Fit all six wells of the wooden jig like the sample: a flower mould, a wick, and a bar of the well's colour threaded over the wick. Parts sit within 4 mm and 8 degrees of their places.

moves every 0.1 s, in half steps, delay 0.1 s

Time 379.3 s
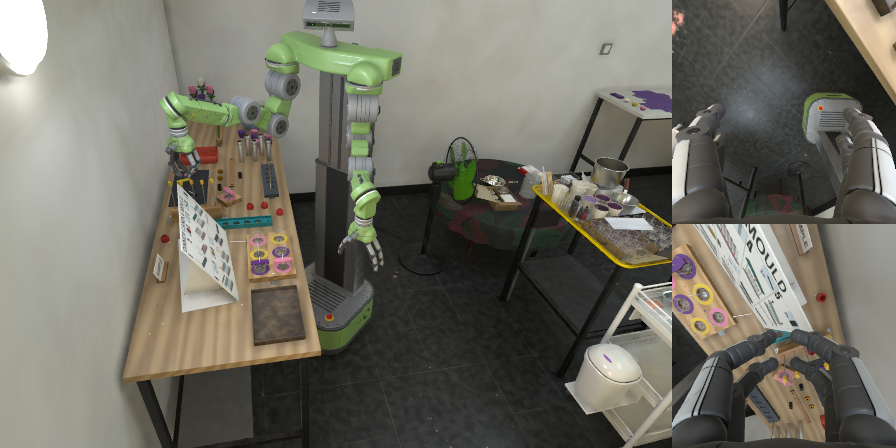C536 R364699606500600500404500527014t518485646i518515647m482515646r482485646e415660660 L527745539500600500420500560126t518574647i518426647m482426647r482574647e528699615

R466500549500534500500
R467502551500534500500
R467504551500534500500
R468510553501534502500
R471516554501534502500
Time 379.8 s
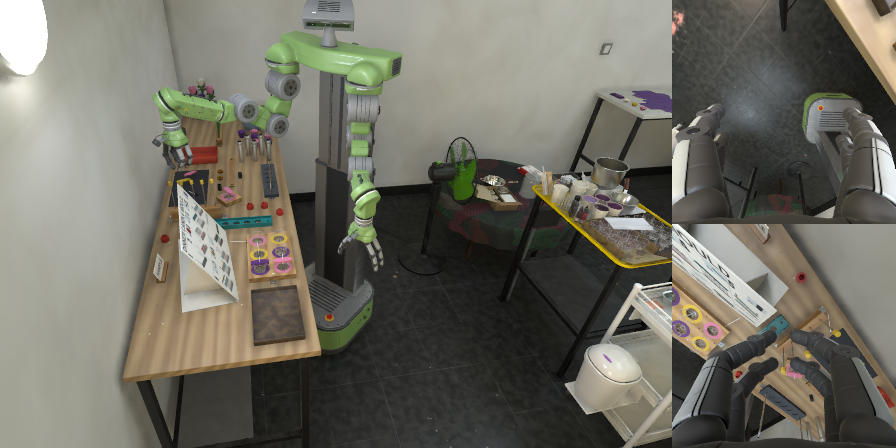C536 R354701619500600500417500556014t518485646i518515647m482515646r482485646e412661666 L527745539500600500420500560126t518574647i518426647m482426647r482574647e528699615

R475522553500534500500
R475528553500534500500
R475532553500534500500
R476534555500534500500
R479536556500534500500
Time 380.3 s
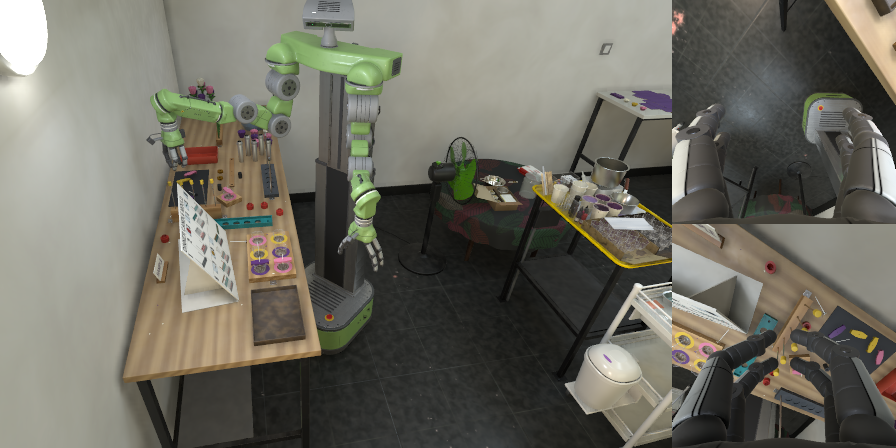C536 R347709633500600500439501579014t518485646i518515647m482515646r482485646e411665673 L527745539500600500420500560126t518574647i518426647m482426647r482574647e528699615

R481536555501534502500
R482534554501534502500
R483534556500534500500
R486534556500534500500
R486534556500534500500
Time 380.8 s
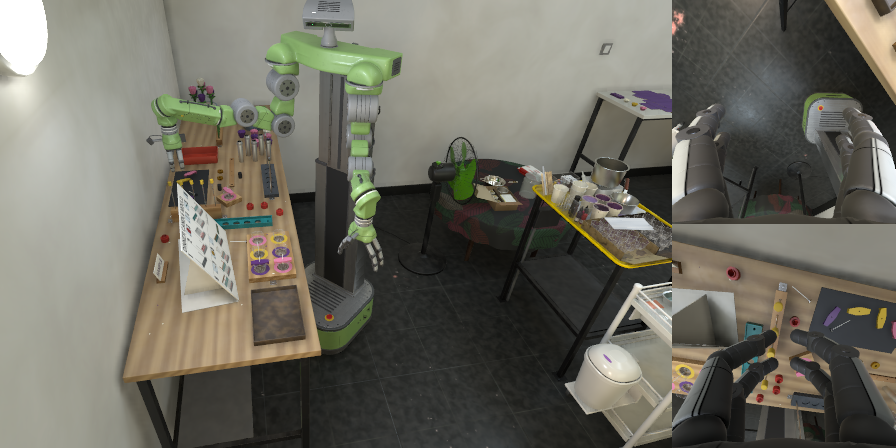C536 R342718648500600500467500595014t518485646i518515647m482515646r482485646e411671679 L526745539500600500420500560126t518574647i518426647m482426647r482574647e528699615

R489534557500534500500
R489536557502534499500
R491538556501534502500
R492542555501534502500
R495548556500534500500
